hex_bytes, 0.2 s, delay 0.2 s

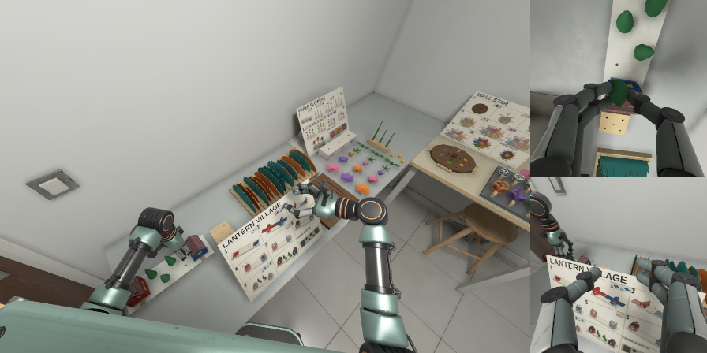R 88 554 370, -80 39 46, 50 0 87, 50, tips 0 -34 146, 12 33 146, -12 33 147. L -313 767 279, 0 100 0, -74 0 67, 18, tips 0 18 145, 12 -17 146, -12 -15 147. Base. Camera 895, 0 77 64, 100 0 0

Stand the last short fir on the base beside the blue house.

8027FB8008008008009B280080080080080080080080080087E7DB8EA7A1820800FA5800800800800800800800800800800800800
